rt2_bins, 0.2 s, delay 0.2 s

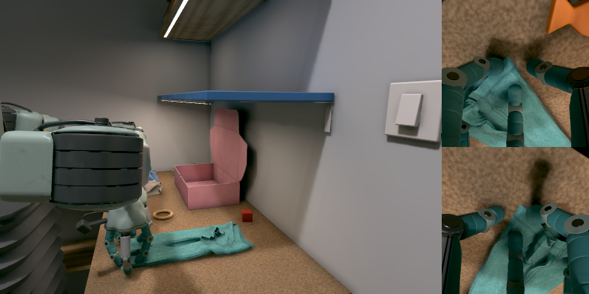R 394 -29 17, 0 0 -100, 0 100 0, 28, tips 0 -22 147, 19 11 146, -19 11 147. L 392 98 17, 0 0 -100, 0 100 0, 29, tips 0 22 147, 20 -11 147, -19 -11 147. Base. Camera 465 -637 385, 23 96 -17, 97 -23 1

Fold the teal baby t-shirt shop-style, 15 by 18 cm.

0 128 128 127 128 128 128 207 128 130 129 127 127 128 129 127 128 128 128 128 128 128 128 204 128 128 128 127 128 128 129 128 128 128 128 128
